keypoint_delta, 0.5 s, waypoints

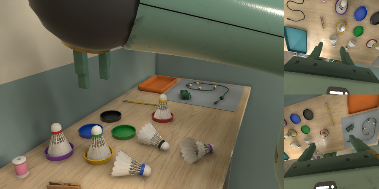R 66 78 843, -3 100 1, 46 0 89, 110. L -95 136 464, -1 100 0, 46 0 89, 56. Camera 371, 0 35 94, 100 1 0

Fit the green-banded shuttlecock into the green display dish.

R514462546467496517469496516 L495591557471498516470498517
